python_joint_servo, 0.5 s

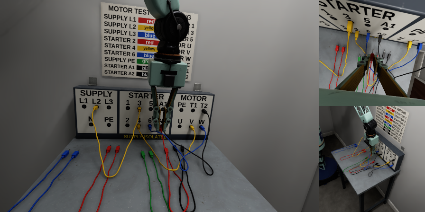R joints 37 47 99 14 30 -76, 714 -468 118, 13 6 -99, 45 -89 1, 12. Torso joints 201. Base. Camera 155 -617 337, 93 27 -24, 29 -95 7
arm.servo_j([0.650, 0.819, 1.736, 0.252, 0.529, -1.331])
arm.gripper.move(0.012)
torso.move(0.201)
base.move(0.000, 0.000, 0.000)

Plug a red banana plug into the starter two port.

arm.servo_j([0.574, 0.675, 1.844, 0.231, 0.562, -1.201])
arm.gripper.move(0.000)
base.move(0.000, 0.000, 0.001)
